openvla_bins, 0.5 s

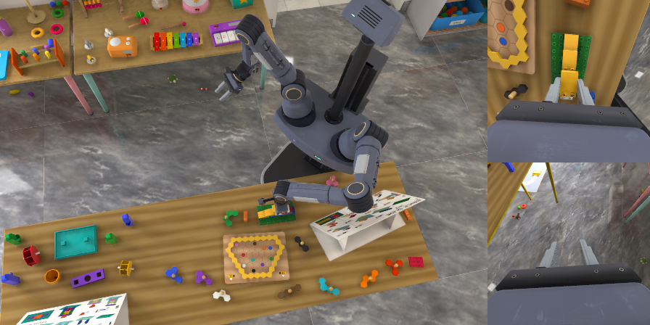R -117 -334 1936, -67 56 48, -44 -83 36, 42. L 157 207 1805, -2 41 91, -15 -90 41, 31. Base. Camera 2579, 2 -41 -91

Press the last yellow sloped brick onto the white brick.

128 128 128 128 128 128 98 128 136 144 129 128 129 0 128 128 128
